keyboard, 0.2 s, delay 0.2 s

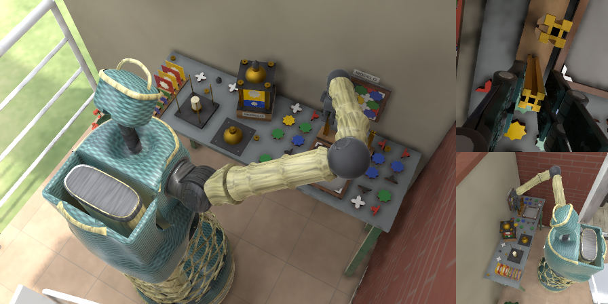R 317 1536 1026, 0 100 0, -49 0 -87, 24. Base. Camera 1678, -5 87 49, 100 6 0

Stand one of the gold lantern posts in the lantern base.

> r7 s1 x15
